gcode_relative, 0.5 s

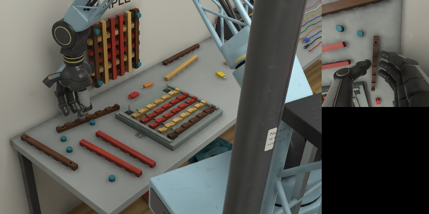R 739 201 895, 4 1 -100, 98 18 4, 20, tips 0 -23 176, 30 20 178, 0 20 178, -30 20 178. Camera -377 513 1676, 73 -40 -56, -47 -88 2

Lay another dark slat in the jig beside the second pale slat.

G91 G1 X-0.2 Y0.1 Z-8.1 A0.0 B0.0 C0.0 S19.8
